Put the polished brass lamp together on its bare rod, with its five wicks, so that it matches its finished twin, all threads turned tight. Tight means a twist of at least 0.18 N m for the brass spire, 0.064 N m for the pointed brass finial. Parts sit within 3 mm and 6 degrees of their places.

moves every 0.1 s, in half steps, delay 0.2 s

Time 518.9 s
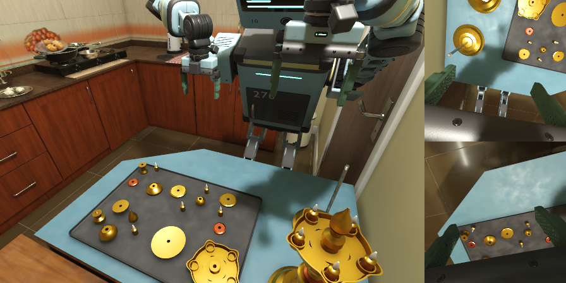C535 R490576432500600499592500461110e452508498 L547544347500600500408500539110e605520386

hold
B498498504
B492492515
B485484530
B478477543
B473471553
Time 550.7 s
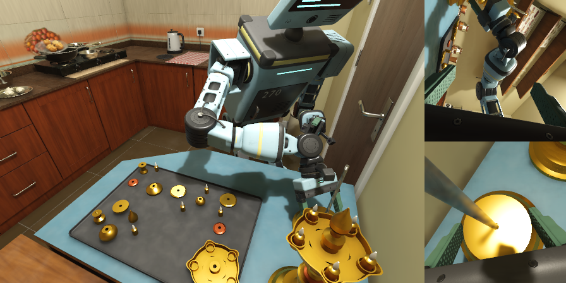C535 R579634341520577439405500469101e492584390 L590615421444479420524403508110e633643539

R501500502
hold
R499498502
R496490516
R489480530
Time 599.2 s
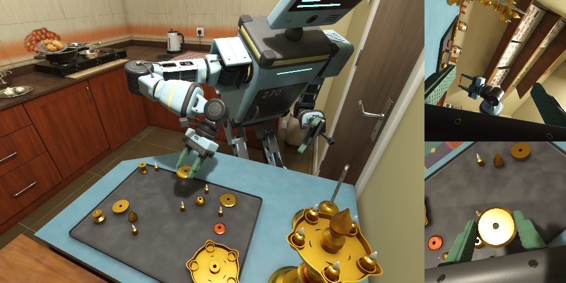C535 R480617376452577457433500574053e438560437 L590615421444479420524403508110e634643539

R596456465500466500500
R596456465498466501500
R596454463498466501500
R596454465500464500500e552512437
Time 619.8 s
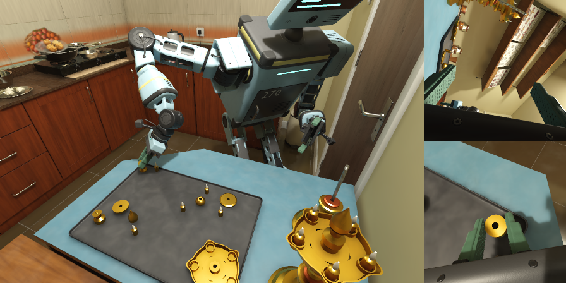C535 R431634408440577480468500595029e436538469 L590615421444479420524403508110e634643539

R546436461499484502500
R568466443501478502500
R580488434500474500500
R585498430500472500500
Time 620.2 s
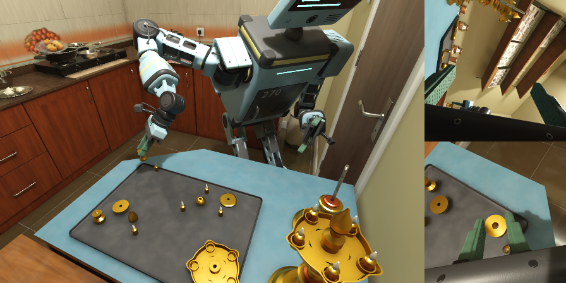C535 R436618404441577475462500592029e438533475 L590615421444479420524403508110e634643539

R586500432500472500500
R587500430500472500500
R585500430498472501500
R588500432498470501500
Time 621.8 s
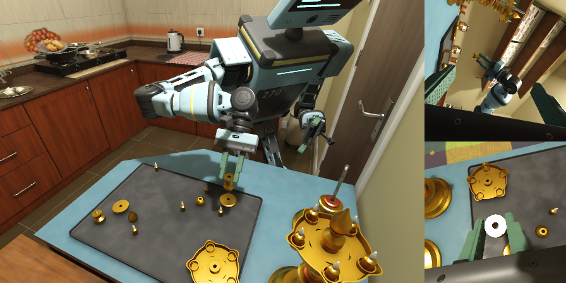C535 R517603354481577439404500529029e456575410 L590615421444479420524403508110e634643539

R593444484498472501500
R593442486498472499500
R594442488500472500500e566484454
R594444488500472500500
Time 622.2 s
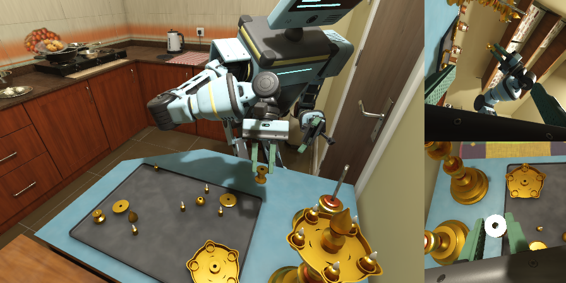C535 R535593350493577436401500511029e467576401 L590615421444479420524403508110e634643539

R593444486499472498500
R594444488499472498500
R592444486500472500500
R587460484500476500500
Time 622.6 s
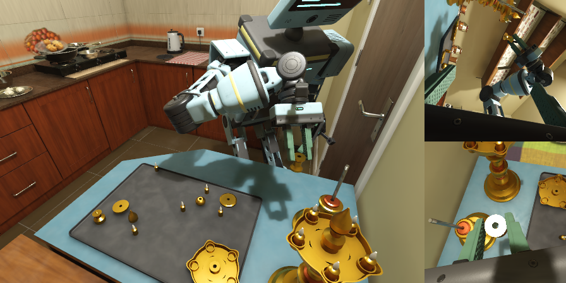C535 R555581347507577437401500490029e482572392 L590615421444479420524403508110e634643539

R578480482498480499500
R559500482498486499500
R541508483499492498500
R522506490500496500500
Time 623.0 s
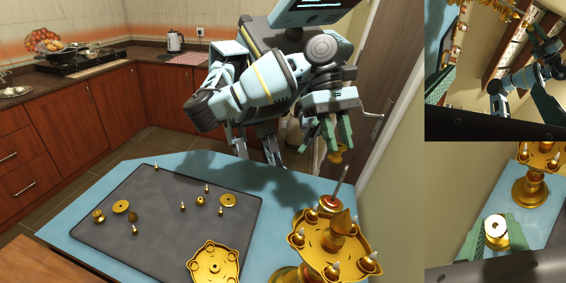C535 R574573344518577439404500472029e497568386 L590615421444479420524403508110e634643539

hold
hold
R498500501
hold
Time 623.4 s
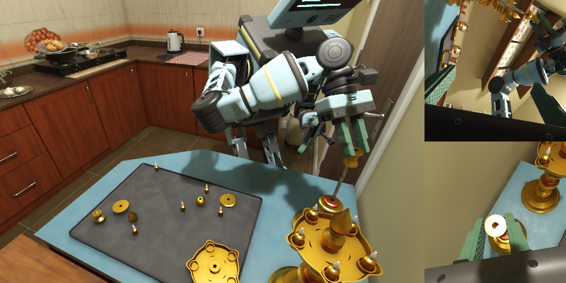C535 R580574342520577439405500468029e501569385 L590615421444479420524403508110e634643539

hold
R498502501
R498506501
R498508501
R500510500
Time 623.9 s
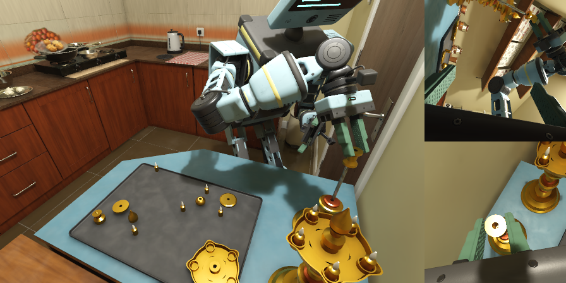C535 R579574342520577439405500468029e501569385 L590615421444479420524403508110e634643539

R500510500
R501510502
R501508502
R500504500
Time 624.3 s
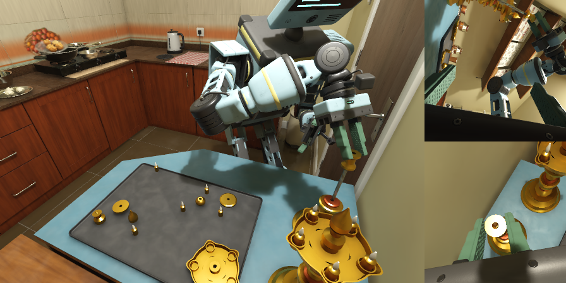C535 R579577342520577439405500468029e500570386 L590615421444479420524403508110e634643539

hold
hold
hold
R500514500
R500532500
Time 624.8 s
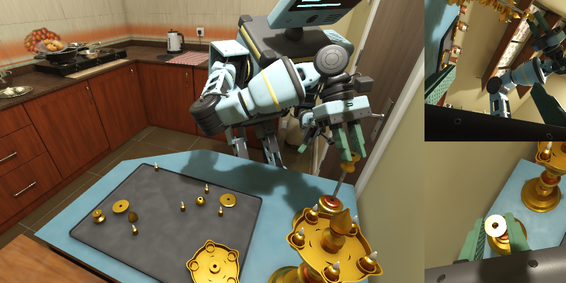C535 R579578342520577439405500468029e500571386 L590615421444479420524403508110e634643539

R500552500
R500564500
R500570500
R499568498
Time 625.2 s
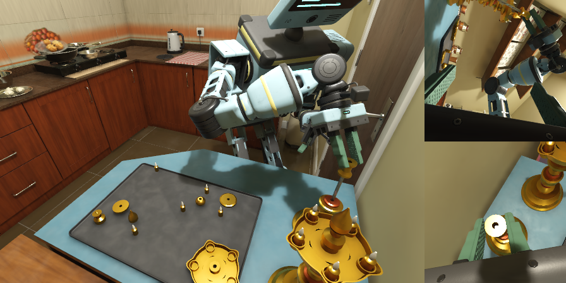C535 R579584342520577439405500468029e499574386 L590615421444479420524403508110e634643539

R499564498
R500560500
R498546501e489516507
R498528501e490504503
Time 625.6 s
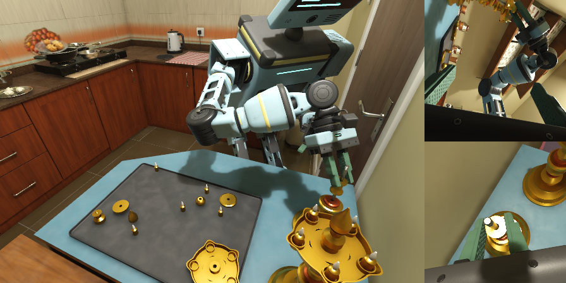C535 R579598342520577439405500468027e496581388 L590615421444479420524403508110e634643539

R500512500e496502501
hold
hold
hold
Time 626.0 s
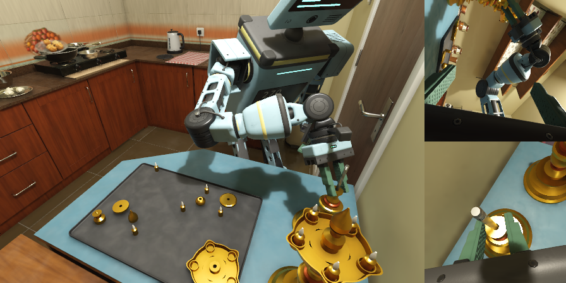C535 R579605342520576439405500468028e494584389 L590615421444479420524403508110e634643539

R500500500500500500500
hold
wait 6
R500500500500500500540
R500502500500500500540
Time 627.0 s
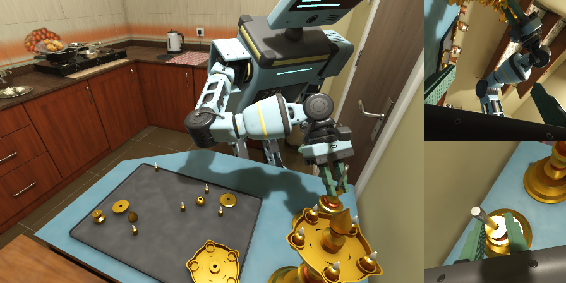C535 R579605342520576439405500468028e494584389 L590615421444479420524403508110e634643539

R500504500502500499540
R500504500502500499528
hold
hold
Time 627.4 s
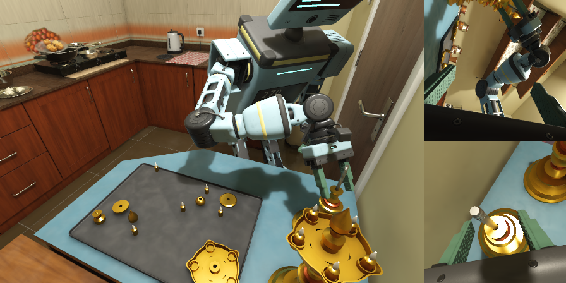C535 R579605342521577439405500468078e494584389 L590615421444479420524403508110e634643539

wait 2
R499496502
R495488514
R491478527
R484464543500502500500
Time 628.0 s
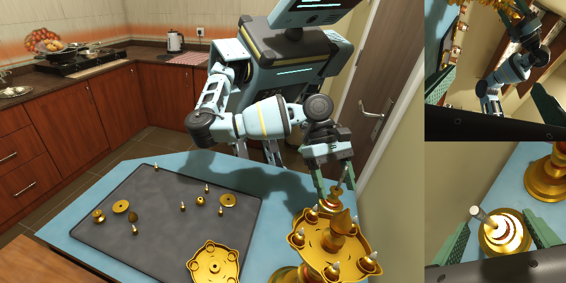C535 R579604343521577439405500468078e494584389 L590615421444479420524403508110e634643539

R475458554500506500500
R455472557501514502500
R435494550501522502500
R423522537500528500500
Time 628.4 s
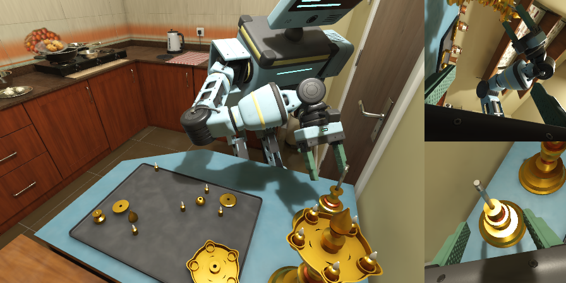C535 R574597352519576438404500471078e492582390 L590615421444479420524403508110e634643539

R419540523500532500500
R418548517502536501500e450500523
R420548517502536501500e448486522
R418546517500536500500
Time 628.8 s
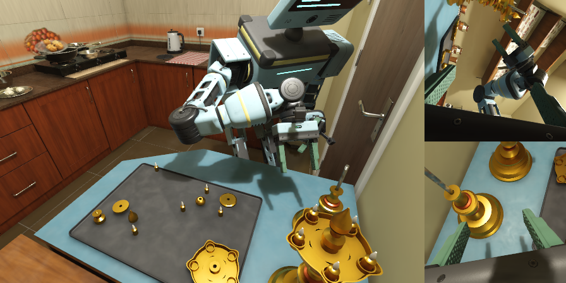C535 R556604359503577436400500495078e480583395 L590615421444479420524403508110e634643539

R418546517500536500500
R420546517501534502500
R420548519501534502500
R418548519500534500500
